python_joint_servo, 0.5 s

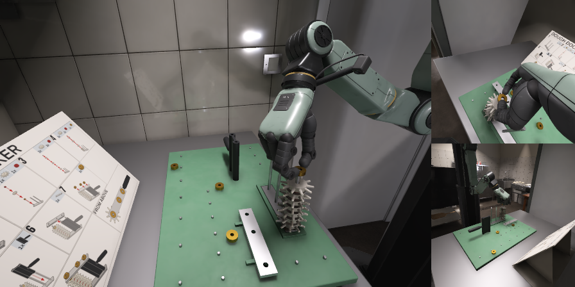R joints -3 3 121 29 -101 -18, 474 146 177, -23 14 -96, 78 62 -9, 8, tips 22 37 129, 24 73 130, 8 54 76, -14 51 67. Torso joints 816. Base. Camera 631 481 422, 2 -89 -46, -100 0 -4
arm.servo_j([-0.061, 0.048, 2.114, 0.501, -1.768, -0.317])
arm.gripper.move(0.008)
arm.move_thumb(0.022, 0.037, 0.129)
arm.move_index(0.024, 0.073, 0.130)
arm.move_middle(0.008, 0.054, 0.076)
arm.move_ring(-0.014, 0.051, 0.067)
torso.move(0.816)
base.move(0.000, 0.000, 0.000)

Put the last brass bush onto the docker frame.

arm.servo_j([-0.061, 0.021, 2.063, 0.494, -1.698, -0.355])
arm.gripper.move(0.000)
arm.move_thumb(0.023, 0.040, 0.127)
arm.move_index(0.025, 0.069, 0.128)
arm.move_middle(0.008, 0.053, 0.076)
arm.move_ring(-0.013, 0.051, 0.067)
